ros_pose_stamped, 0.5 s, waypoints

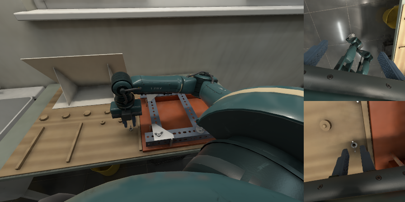R 393 -171 59, 0 0 -100, -50 -86 0, 25. L 278 366 289, 1 0 -100, 62 -78 1, 110. Base. Head -39 43. Camera 94 -52 481, 57 -46 -68, -63 -78 0
right_pose: {position: {x: 0.3932, y: -0.1715, z: 0.0586}, orientation: {x: -0.965, y: 0.261, z: 0.001, w: 0.001}}
right_gripper: {position: 0.0251}
left_pose: {position: {x: 0.2783, y: 0.3658, z: 0.2893}, orientation: {x: 0.944, y: 0.329, z: 0.004, w: 0.002}}
left_gripper: {position: 0.1100}
base: {forward: 0.0000, left: 0.0000, turn_left: 0.000}
head: {pan: -0.680, tilt: 0.750}

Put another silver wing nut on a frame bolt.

right_pose: {position: {x: 0.3940, y: -0.1720, z: 0.0241}, orientation: {x: -0.964, y: 0.267, z: 0.004, w: 0.005}}
left_pose: {position: {x: 0.2782, y: 0.3658, z: 0.2892}, orientation: {x: 0.944, y: 0.329, z: 0.003, w: 0.002}}
base: {forward: -0.0001, left: 0.0000, turn_left: 0.000}
